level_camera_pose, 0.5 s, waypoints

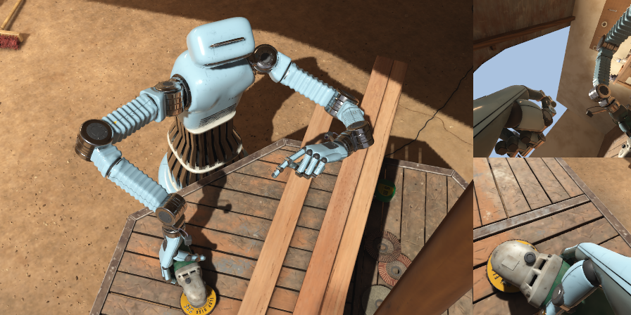R -121 1412 525, 74 68 -1, -61 66 -43, 81, tips 16 37 129, 24 137 128, 7 131 127, -11 131 122, -28 136 106. L 185 1159 690, -42 66 -63, 69 68 26, 0, tips 35 -119 86, 32 -167 127, 6 -62 69, -9 -58 63, -22 -57 57. Camera 2201, 1 83 55, 100 -1 0
R470853381574568499439566457081t500500500i500500500m500500500r500500500l500500500 L546790423458566437569568526000t500500500i500500500m500500500r500500500l500500500

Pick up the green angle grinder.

R470853381573568499438566457069t500516500i500489501m500491499r500496500l501498500 L546790422458566437569568526000t500499500l501500501
